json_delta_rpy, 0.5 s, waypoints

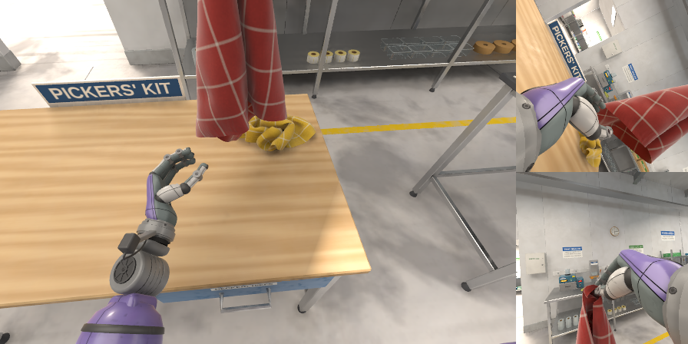R 539 -27 1440, 80 32 -51, 60 -54 59, 0, tips 17 42 125, 22 55 126, 6 48 124, -12 47 122. L 455 97 1006, 62 -76 19, -78 -62 5, 40, tips 15 -20 125, 21 -74 125, 4 -74 125, -13 -75 121. Base. Head -5 52. Camera 122 -6 1384, 61 -5 -79, -9 -100 0

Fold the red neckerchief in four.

{"right": {"position": {"x": -1.0, "y": 0.3, "z": 3.5}, "rotation": {"roll": -15.0, "pitch": -5.7, "yaw": 9.5}, "thumb": {"thumb_x": 3.8, "thumb_y": 38.8, "thumb_z": -23.1}, "index": {"index_x": -3.4, "index_y": -26.7, "index_z": -13.1}, "middle": {"middle_x": -0.7, "middle_y": -7.9, "middle_z": -5.2}}, "left": {"position": {"x": 9.6, "y": 2.8, "z": -5.4}, "rotation": {"roll": -3.5, "pitch": -3.5, "yaw": -9.6}, "grip": 0.42, "thumb": {"thumb_x": -0.2, "thumb_y": 0.8, "thumb_z": -0.4}, "index": {"index_x": 0.0, "index_y": -0.2, "index_z": 0.0}, "middle": {"middle_x": 0.0, "middle_y": -0.2, "middle_z": 0.1}, "ring": {"ring_x": 0.0, "ring_y": 0.1, "ring_z": 0.0}}, "base": {"forward": 0.1, "left": -0.2, "turn_left": 0.0}, "head": {"pan": -0.2, "tilt": -0.1}}
